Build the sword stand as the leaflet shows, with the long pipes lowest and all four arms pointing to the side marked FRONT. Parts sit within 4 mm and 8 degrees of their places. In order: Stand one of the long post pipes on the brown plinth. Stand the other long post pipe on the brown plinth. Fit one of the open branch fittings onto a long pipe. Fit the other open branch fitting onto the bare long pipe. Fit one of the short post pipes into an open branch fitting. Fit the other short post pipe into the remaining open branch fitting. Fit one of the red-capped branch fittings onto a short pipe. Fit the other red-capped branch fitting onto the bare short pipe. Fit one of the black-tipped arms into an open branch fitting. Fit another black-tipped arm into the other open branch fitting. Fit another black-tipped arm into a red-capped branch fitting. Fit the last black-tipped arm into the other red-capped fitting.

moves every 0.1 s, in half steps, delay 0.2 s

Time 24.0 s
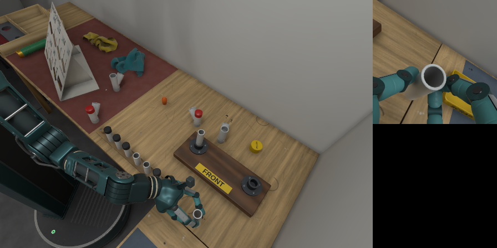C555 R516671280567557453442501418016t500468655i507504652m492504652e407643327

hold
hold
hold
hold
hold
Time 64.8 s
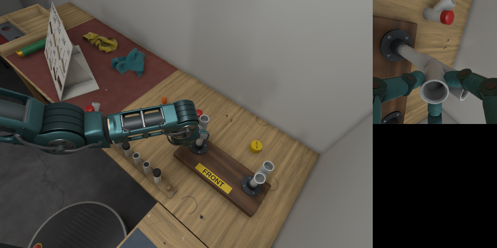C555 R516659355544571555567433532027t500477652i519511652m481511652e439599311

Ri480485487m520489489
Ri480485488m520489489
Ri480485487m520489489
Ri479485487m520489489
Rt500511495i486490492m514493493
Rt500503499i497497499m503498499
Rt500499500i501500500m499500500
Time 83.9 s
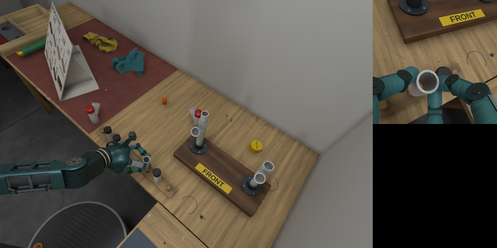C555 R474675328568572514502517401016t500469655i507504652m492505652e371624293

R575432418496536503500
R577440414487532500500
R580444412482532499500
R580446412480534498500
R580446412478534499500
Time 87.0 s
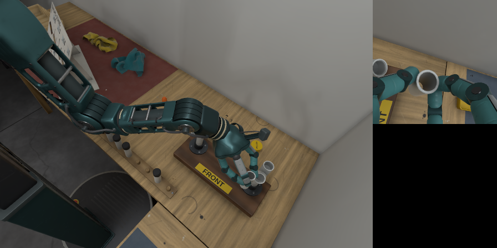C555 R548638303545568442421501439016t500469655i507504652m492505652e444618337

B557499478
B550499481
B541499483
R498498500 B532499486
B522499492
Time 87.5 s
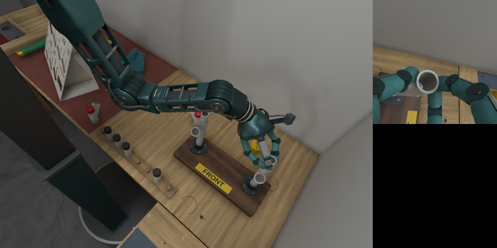C555 R564638314540568439416500445016t500469655i507504652m492505652e464618358

B511500497
hold
hold
hold
hold
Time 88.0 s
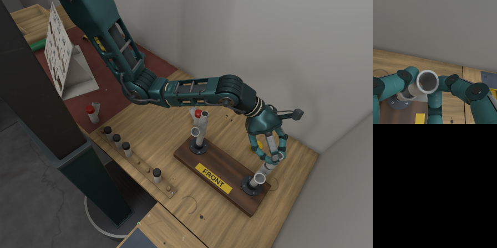C555 R568638317539568438415500447016t500469655i507504652m492505652e471618364

hold
hold
R503504505502500500500
R504506509
R506510510502500500500
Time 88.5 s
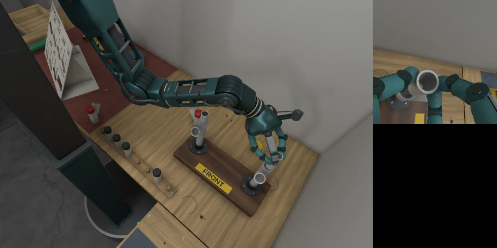C555 R568638317539568438415501447016t500469655i507504652m492505652e470618364

R506514510502500500500
R505518507
R503518505
R500518500
R498514500
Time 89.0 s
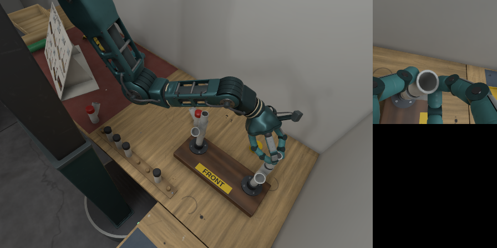C555 R569642319539569439415501447016t500469655i507504652m492505652e471618364

R498510500
hold
hold
hold
hold
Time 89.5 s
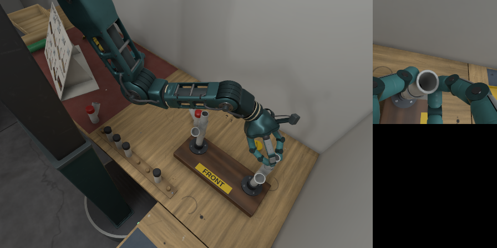C555 R569644319539569439415501447016t500469655i507504652m492505652e470619365

R500508500
R500518500
R500524500
R500520500
R498512500
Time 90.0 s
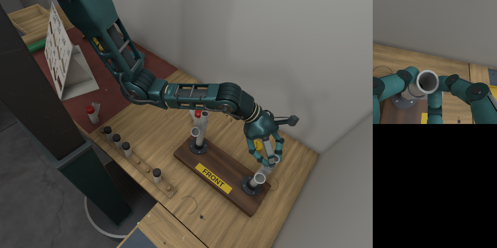C555 R569647319539569439415501447016t500469655i507504652m492505652e470619365

hold
hold
R500502500t500504498i499500499m501499499
Rt500499500i499500500m501500500
Ri501500500m499500500
Rt500500499i501501500m498501500
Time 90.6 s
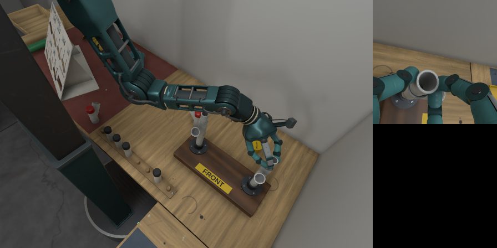C555 R569649319539569439415501447016t500468655i507504652m492505652e470619365

Rt500500499i502501500m498501500
R500498502t500499500i503502500m497502500
R493486513t500496499i512507500m487507500
R484472525t500493498i518511500m479512499
R477460538t500490498i521512500m479512500
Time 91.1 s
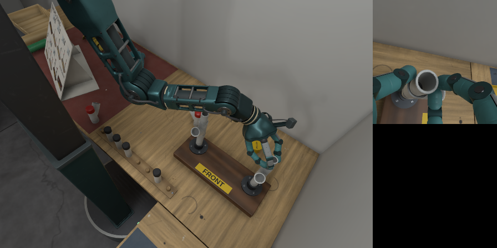C555 R569648319539569439415501447023t500464655i510506652m489506652e470619365

R471458549500500502500t500488498i519511500m482510500
R461466573500498510500i514508500m488507500
R455480595502494519500t500497499m493504500
R451494610501492525500t500502500
R448508618500490529500t500504500
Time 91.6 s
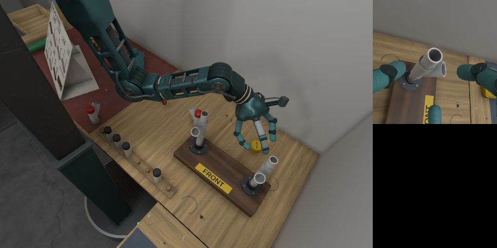C555 R561640333537571440416498446072t500450652i536521652m463521652e465621369

R445520619497484530500t500504500
R444528615497478534500t500503500
R441534612492470537500
R437536609486462538500
R432542606481450539500
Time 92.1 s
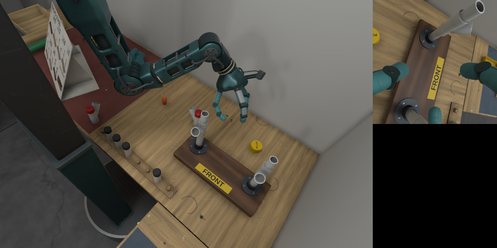C555 R547643363526578442428476435072t500455652i538522652m461522652e461622376

R428544603478442542500
R427546601476438544500
R428546597474434543500
R429548591475430542500
R432548587475430542500
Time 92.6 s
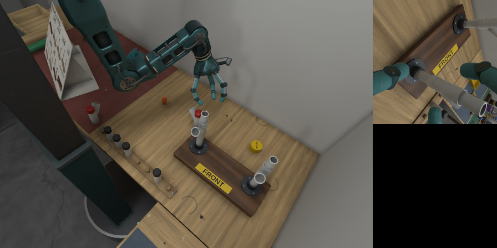C555 R529654389527575439478443421072t500455652i538522652m461522652e455623381

R435550584473430541500
R438552579473430539500
R447564564475432538500
R459570548476440534500
R482564518485458523500
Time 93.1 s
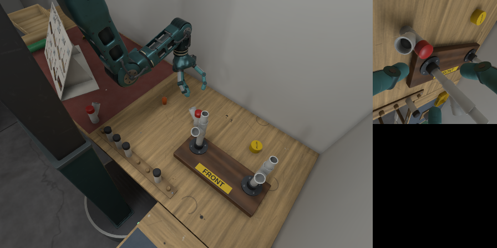C555 R513667410539571441545430445072t500455652i538522652m461522652e453623387

R503550495494480511500
R509528488499494504500
hold
hold
R500500500
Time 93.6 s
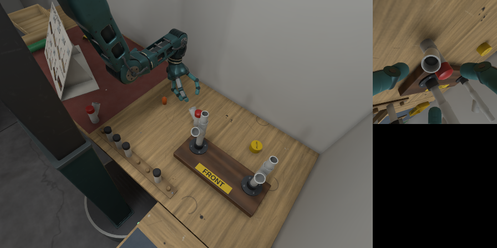C555 R510679413544571444566433467072t500455652i538522652m461522652e454622389

R500502500t500503500i498499500m502499500
R505516495t500508500i496498500m507496500
R508530490t500510500m509495500
R514538483t500505500i496498500m504498500
R516538481t500503500i496498500m504498500
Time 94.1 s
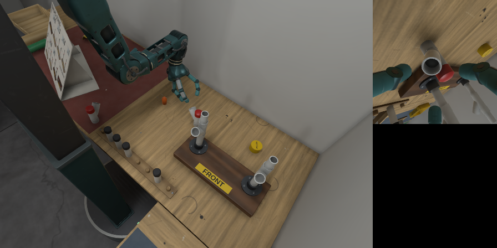C555 R511681412544571444566433466064t500460652i536521652m465520652e454622389

R517534479i496498500
R517528479i499499500
R515524479t500506498i493496498m507496498
R514522483t500501500i499499500m501499500
R508514490t500504499i494496499m505497499
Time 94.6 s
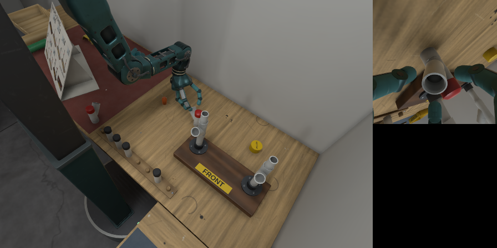C555 R515690407544571444566433466054t500465652i531518652m470517652e455622389

Rt500497501i501501501m497502501
Rt500498501
hold
hold
hold
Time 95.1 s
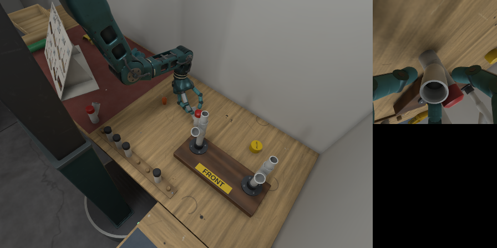C555 R516692406544571445566433466051t500466652i529517652m471517652e456622388

Rt500506500i495497500m504497500
Rt500511500i490495500m509495500
Rt500512500i490494500m510494500
Rt500503499i496498499m503498499
Rt500512496i486492494m514492494
Rt500518491i479488488m522488488
Rt500522489i475486485m525485485
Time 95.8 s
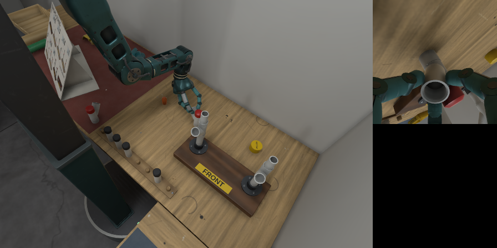C555 R516692406544571445566433466032t500476653i521512652m478512652e456622388

Rt500521490
Rt500520490i477487486m524486486
hold
Rt500519491i478487487
R500488500
R500468500
R506444493502498498500
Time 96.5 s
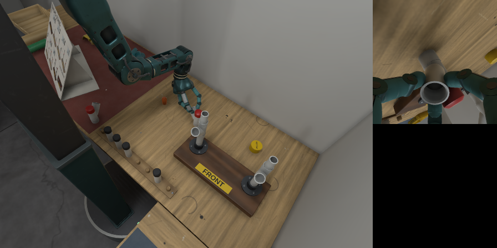C555 R516692405544571445566433466027t500478651i518511651m480511651e456622388

R517424479505496495500
R529410461508494492500m523486487
R545402444511490486500
R554404432514486483500
R559410425514484481500
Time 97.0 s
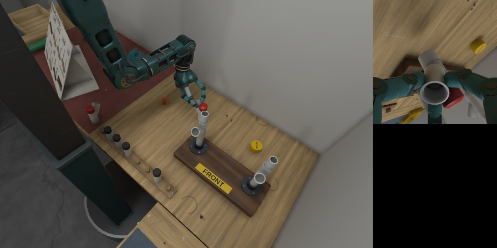C555 R521675401549572450565432465027t500478652i518511651m480511651e452623384

R563416420513482480500
R565420418509478477500
R562424413505474477500
R560426411501468478500
R559430408494460480500
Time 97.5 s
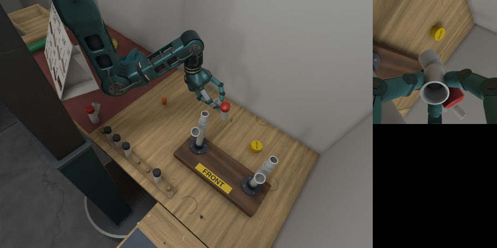C555 R537652381568567469558426467027t500478652i518511651m480511651e449624377

R555434408486454481500
R551438409479448483500
R544444409472444488500
R538450412469442491500i479487488m522486487
R533452413466440495500m522486487
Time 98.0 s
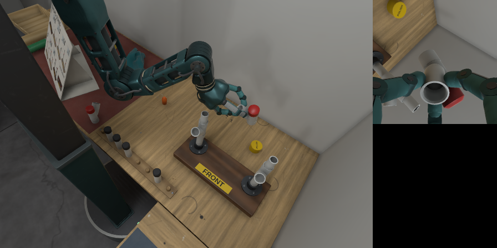C555 R552634358585553495553415496027t500478652i518511651m480511651e455623372

R532452411464436496500m522485487
R532454409463432500500m522485487
R532456402466428507500m522485487
R533456397472426514500m522485487
R530468398479432520500m522485487
